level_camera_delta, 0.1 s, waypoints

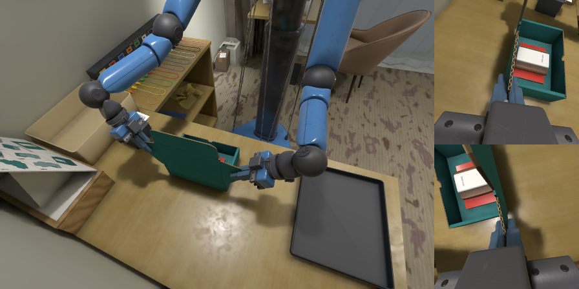R -280 547 395, 42 88 -21, -43 -2 -90, 7. L 16 564 287, -77 61 19, 25 2 97, 6. Base. Camera 1543, -6 81 58, 100 8 0

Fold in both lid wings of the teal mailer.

R506501510498533499494 L502502511500468500494 B500500500
